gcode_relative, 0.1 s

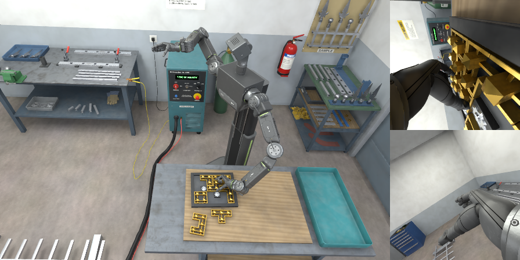R 441 -358 672, 94 24 -24, 28 -95 13, 81, tips 13 -10 103, 18 89 104, 3 90 105, -11 90 102, -24 88 86. L 411 330 44, 65 -41 -64, 52 85 -1, 48, tips 13 2 105, 13 -80 105, 5 -36 61, -9 -35 52, -18 -33 47. Base. Camera 1055 963 1446, -40 -57 -71, -84 54 4

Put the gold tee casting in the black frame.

T2 G91 G1 X0.4 Y-0.5 Z8.2 A0.0 B0.0 C0.0 S47.6
